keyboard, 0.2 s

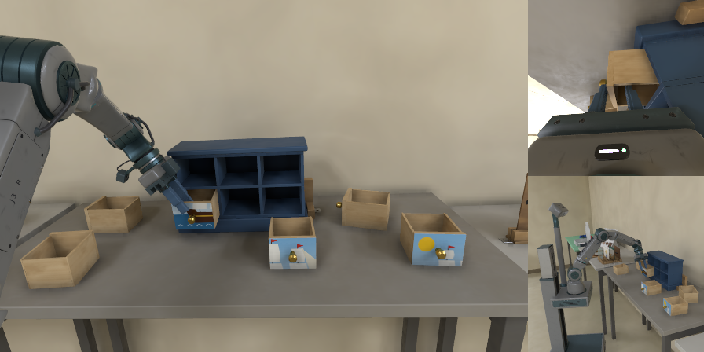R -211 308 773, 53 85 2, 7 -6 100, 32. Base. Camera 416, -2 30 95, 100 5 0

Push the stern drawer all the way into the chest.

> a7 r11 s1 k1 q1
